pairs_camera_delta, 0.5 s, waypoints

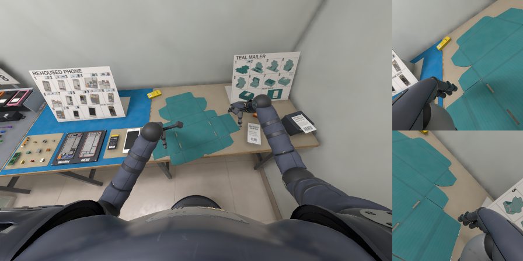R 222 -74 756, 2 58 81, -34 -76 55, 96, tips 15 -12 123, 21 106 124, 4 106 125, -13 107 122, -28 104 102. L -172 34 686, 2 58 81, 34 76 -55, 96, tips 15 12 123, 21 -106 124, 4 -106 125, -13 -107 122, -28 -104 102. Base. Head 1 57. Camera 1509, 0 -54 -84

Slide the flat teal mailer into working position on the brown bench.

R: position x=-37 y=-3 z=+65 rotation rx=+0.0 ry=-0.7 rz=-0.9 thumb thumb_x=+0 thumb_y=+0 thumb_z=+0 index index_x=+0 index_y=+0 index_z=+0 ring ring_x=+0 ring_y=+0 ring_z=+0 | L: position x=-36 y=+17 z=+52 rotation rx=-0.1 ry=-0.8 rz=-1.3 | head pan=-0.2 tilt=-0.1
